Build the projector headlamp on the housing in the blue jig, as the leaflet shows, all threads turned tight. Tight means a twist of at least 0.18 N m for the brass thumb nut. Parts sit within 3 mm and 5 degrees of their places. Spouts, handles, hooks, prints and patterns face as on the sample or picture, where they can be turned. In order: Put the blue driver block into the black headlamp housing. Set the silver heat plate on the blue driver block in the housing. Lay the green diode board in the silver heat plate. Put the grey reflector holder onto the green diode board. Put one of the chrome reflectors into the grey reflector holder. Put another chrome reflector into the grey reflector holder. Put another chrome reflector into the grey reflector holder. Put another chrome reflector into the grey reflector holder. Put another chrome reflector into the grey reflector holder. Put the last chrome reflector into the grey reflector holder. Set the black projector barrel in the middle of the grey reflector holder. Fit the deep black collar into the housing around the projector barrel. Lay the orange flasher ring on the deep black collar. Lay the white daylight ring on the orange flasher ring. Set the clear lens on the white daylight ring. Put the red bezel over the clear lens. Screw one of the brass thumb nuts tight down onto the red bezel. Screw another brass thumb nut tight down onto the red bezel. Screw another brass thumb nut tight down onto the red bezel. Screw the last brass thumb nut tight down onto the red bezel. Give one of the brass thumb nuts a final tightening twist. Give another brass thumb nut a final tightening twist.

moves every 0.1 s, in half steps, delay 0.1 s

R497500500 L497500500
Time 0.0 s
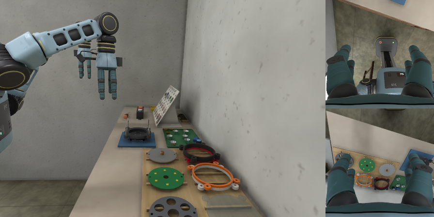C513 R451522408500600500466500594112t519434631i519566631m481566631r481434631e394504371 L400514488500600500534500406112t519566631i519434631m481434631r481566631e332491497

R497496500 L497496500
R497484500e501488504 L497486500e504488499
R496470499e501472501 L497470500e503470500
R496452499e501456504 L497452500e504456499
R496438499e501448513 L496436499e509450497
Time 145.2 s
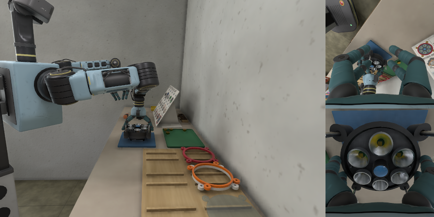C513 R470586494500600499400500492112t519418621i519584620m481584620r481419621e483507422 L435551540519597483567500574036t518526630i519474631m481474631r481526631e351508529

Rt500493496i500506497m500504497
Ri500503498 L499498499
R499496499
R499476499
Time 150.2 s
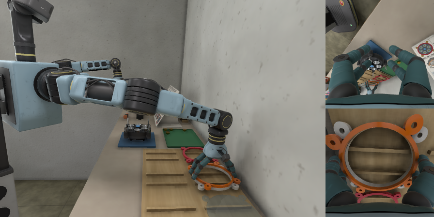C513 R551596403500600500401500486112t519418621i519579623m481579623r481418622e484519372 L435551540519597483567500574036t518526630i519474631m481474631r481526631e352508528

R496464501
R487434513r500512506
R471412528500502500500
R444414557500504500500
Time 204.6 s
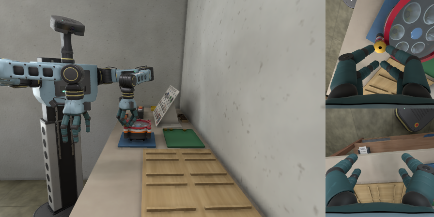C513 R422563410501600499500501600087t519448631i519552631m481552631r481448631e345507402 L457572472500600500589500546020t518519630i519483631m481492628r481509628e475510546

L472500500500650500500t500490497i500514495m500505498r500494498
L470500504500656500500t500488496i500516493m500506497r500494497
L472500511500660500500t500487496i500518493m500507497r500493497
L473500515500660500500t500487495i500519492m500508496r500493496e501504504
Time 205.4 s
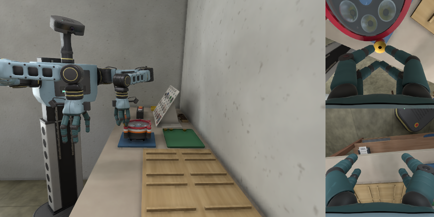C513 R422563410502600499500501600087t519448631i519552631m481552631r481448631e345507402 L450572475500600500534500406018t518517630i519483631m481494627r481506627e475512548

L501500530500660500500
L508500528500660500500
L514500526501660499500
L518500521501660499500e502502525
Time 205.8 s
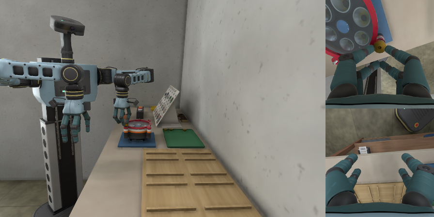C513 R422563410502600499500501600087t519448631i519552631m481552631r481448631e345507402 L451572480500600500449500414018t518517630i519483631m481494627r481506627e476513552

L522500517501662499500e501498521
L525498512500662500500
L525500506500660500500
L527500499500660500500
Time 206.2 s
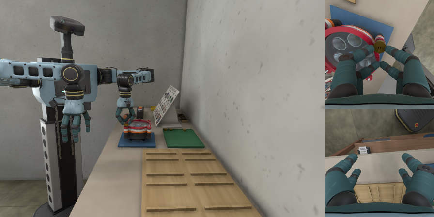C513 R422563410501600499500501600087t519448631i519552631m481552631r481448631e345507402 L454572482500600500401500484018t518517630i519483631m481494627r481506627e476513556

L526500492501660499500
L524498488501660499500
L519498482500660500500e499500482
L514500478500658500500e499498479
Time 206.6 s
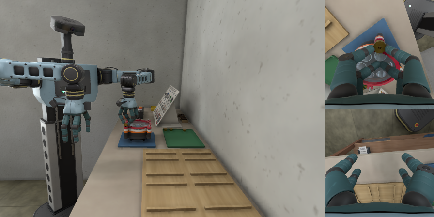C513 R422563410501600499500501600087t519448631i519552631m481552631r481448631e345507402 L458572481500600500418500557018t518517630i519483631m481494627r481506627e476514556

L510500476500650500500
L505498479499632499500
L500498483499592499500
hold
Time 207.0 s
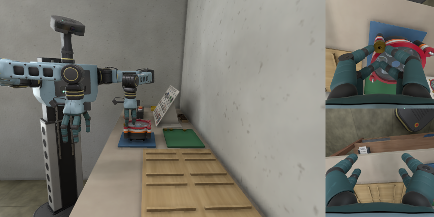C513 R422563410501600499500501600087t519448631i519552631m481552631r481448631e345507402 L460572478500600500483500598018t518517630i519483631m481494627r481506627e476514553

hold
hold
L497500500500502500500
hold
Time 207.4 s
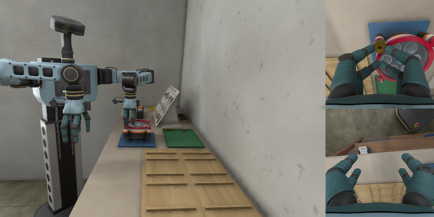C513 R422563410501600499500501600087t519448631i519552631m481552631r481448631e345507402 L460572477500600500497500600018t518517630i519483631m481494627r481506627e476515552

hold
Lt501491497i499515495m500505498r500495498
Lt500497499i500505498m500502499r500498499
Lt500501500i500499500m500499500r500501500
Lt500503500i500497500m500497500r500503500
Lt500505500i500495500m500495500r500505500
Lt500508500i500492500m500487502r500513502
Li500494500m500486503r500514503
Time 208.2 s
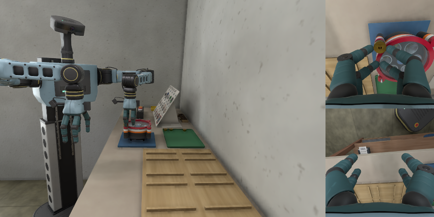C513 R422563410501600499500501600087t519448631i519552631m481552631r481448631e345507402 L460572477500600500497500600027t518522630i519479631m481490627r481510627e476515552

Lt500502500i500497500m500487503r500512503
L497498503500494500500r500508502
L497498508500462500500m500495501
L496498515500424500500t500499501r500503501
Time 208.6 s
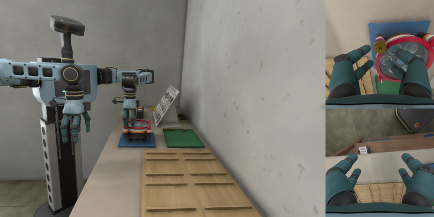C513 R422563410501600499500501600087t519448631i519552631m481552631r481448631e345507402 L460572477500600500495500600035t518526630i519474631m481477630r481523630e476515552

L493498521500386500500
L487498524500362500500e500492514
L481500521500348500500
L479500518500340500500
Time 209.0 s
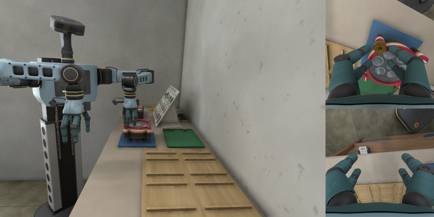C513 R422563410501600499500501600087t519448631i519552631m481552631r481448631e345507402 L459572480500600500448500586035t518525631i519474631m481475631r481525631e476515554

L474498514500338500500
L473498509500338500500
L472498502500338500500
L472500497500338500500e499492484
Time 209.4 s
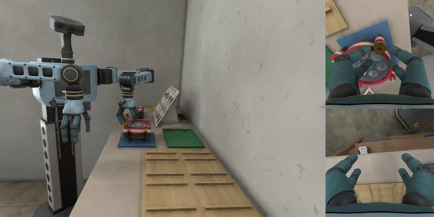C513 R422563410501600499500501600087t519448631i519552631m481552631r481448631e345507402 L455572482500600500400500504034t518525631i519474631m481475631r481525631e476514555

L473500490499336501500
L475500485500336500500
L479500481500336500500
L485498479500338500500
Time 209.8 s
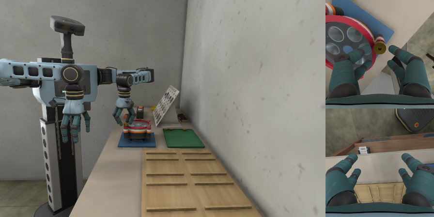C513 R422563410501600499500501600087t519448631i519552631m481552631r481448631e345507402 L452572480500600500426500433034t518525631i519474631m481475631r481525631e476513553

L492498477499338499500
L498498475499338499500e496490473
L502500476499336499500
L509500478500336500500
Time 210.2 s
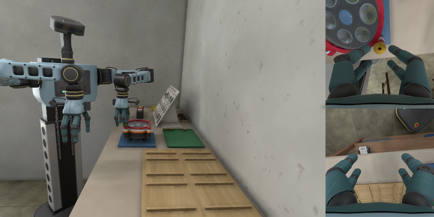C513 R422563410501600499500501600087t519448631i519552631m481552631r481448631e345507402 L450572477500600500505500400034t518525631i519474631m481475631r481525631e475513549

L514500480499336501500
L519500485499338501500
L521500490499338499500
L523498495500338500500e499492496
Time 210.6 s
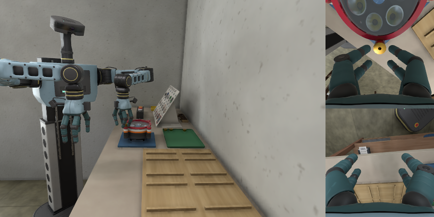C513 R422563410502600499500501600087t519448631i519552631m481552631r481448631e345507402 L453572473500600500587500451034t518525631i519474631m481475631r481525631e475512546

L523498500500338500500
L524498505500340500500
L521500510500350500500
L518500513500368500500t500493499i500506500m500505500r500494500
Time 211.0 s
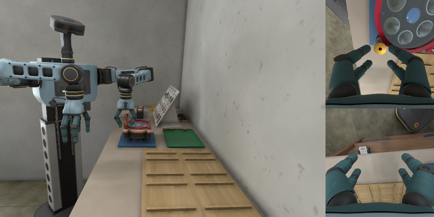C513 R422563410502600499500501600087t519448631i519552631m481552631r481448631e345507402 L456572472500600500597500526034t518525631i519474631m481475631r481525631e475511546

L513498510499408499500t500489499i500512500m500511500r500488500
L506498506499448499500t500496500i500504500m500503500r500496500
Lt500497499i500506498m500506498r500494498
Lt500492497i500512495m500510496r500490496
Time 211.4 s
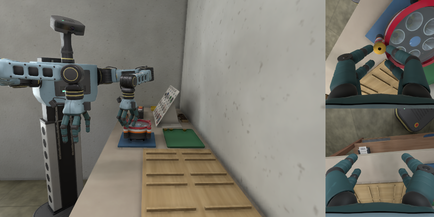C513 R422563410501600499500501600087t519448631i519552631m481552631r481448631e345507402 L459572474500600500566500575023t518519631i519480632m481482631r481518631e475511548

Lt500488495i500518493m500516493r500484493
hold
Lt500486495i500518493m500510496r500490496
hold
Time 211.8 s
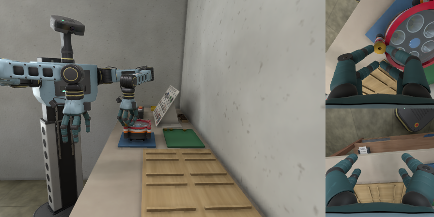C513 R422563410501600499500501600087t519448631i519552631m481552631r481448631e345507402 L459572474500600500564500577020t518518630i519482630m481493627r481507627e475511549

Lt500491497i500512496m500500501r500500501
Lt501494499i500507499m500495503r500505503
Li500507498r500505502
hold
L496500501500506500500t500492498i500510497m500501500r500500499
L492500497500536500500t500491497i500512496m500504498r500496498
L486500494500574500500t500489496i500514495m500506497r500494497
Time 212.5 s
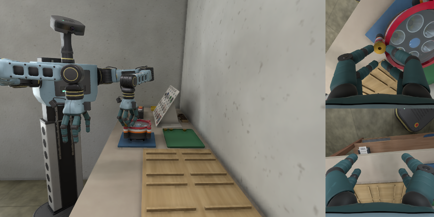C513 R422563410501600499500501600087t519448631i519552631m481552631r481448631e345507402 L459572474500600500565500576021t519518631i519481631m481490628r481510628e475511548

L482500493501614499500t500488496i500516494m500506497r500494498
L476500493501640499500t500487495i500517493m500506497r500494497e497500483
L472500497501654499500i500519492m500506497r500494497e497500483
L472500502500660500500e497498489
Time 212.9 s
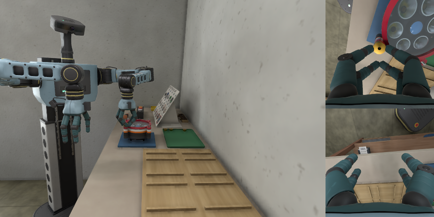C513 R422563410501600499500501600087t519448631i519552631m481552631r481448631e345507402 L457572472500600500593500536020t519518631i519481631m481493627r481506627e475511547

L473500507500662500500i500518493e500504497
L476500512500662500500e500504500
L479498518500662500500
L483500522500662500500
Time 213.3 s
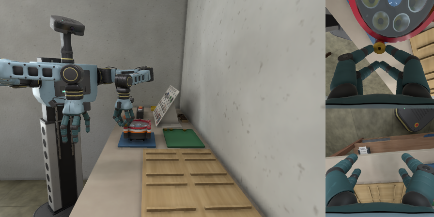C513 R422563410502600499500501600087t519448631i519552631m481552631r481448631e345507402 L453572473500600500587500451020t519517631i519482631m481494626r481506626e475511546

L488500525500662500500
L494500528501662499500
L500498528501664499500
L507498527501664499500
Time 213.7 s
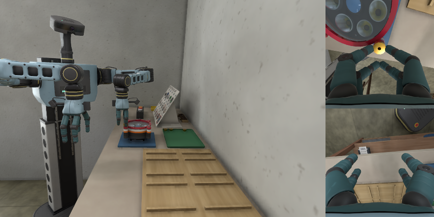C513 R422563410502600499500501600087t519448631i519552631m481552631r481448631e345507402 L450572477500600500506500400020t519517630i519482631m481494626r481506626e475513549

L511500526500664500500e502504525
L517500523500662500500e501498524
L520500517500662500500
L524498513500662500500
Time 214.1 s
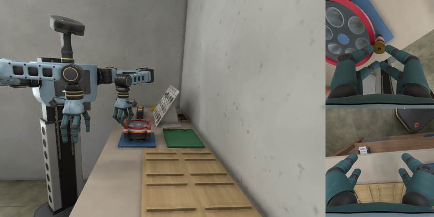C513 R422563410502600499500501600087t519448631i519552631m481552631r481448631e345507402 L451572480500600500434500425020t519517630i519482631m481494626r481506626e476513553

L525498506500662500500
L527500502500662500500
L526500495500662500500
L523500489500664500500e500498494
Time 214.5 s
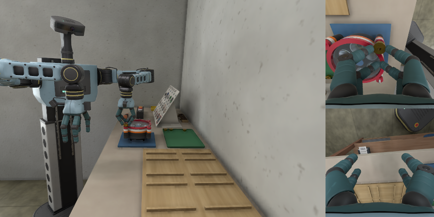C513 R422563410501600499500501600087t519448631i519552631m481552631r481448631e345507402 L456573482499600500401499515019t519517630i519482631m481494626r481506626e476514555

L520498483499664499500
L516498479499662499500
L510498479499650499500
L506498480501632499500t500491497i501514495m500504499r500496499
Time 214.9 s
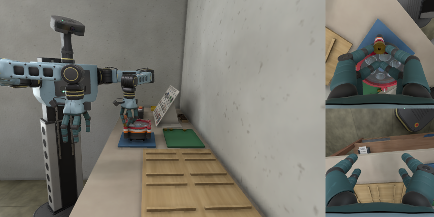C513 R422563410501600499500501600087t519448631i519552631m481552631r481448631e345507402 L459573480500600500449500586019t519517630i519482631m481494626r481506626e476514554

L502498484501592499500t500497499i500505498m500501499r500499499
Lt500501500i500499500m500499500r500501500
Lt500503500i500497500m500497500r500503500
Lt500504500i500495500m500495500r500505500
